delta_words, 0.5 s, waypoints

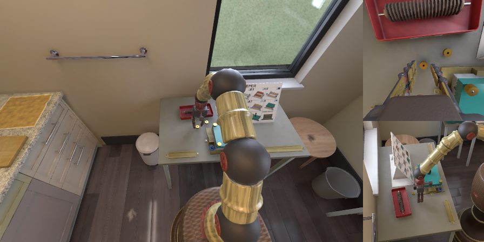R 121 904 651, 0 100 0, 100 0 8, 42. Base. Camera 951, 0 80 60, 100 0 0

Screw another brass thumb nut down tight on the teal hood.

R right 1 down 24 away 1 tipaway 0 close 26 B500500500
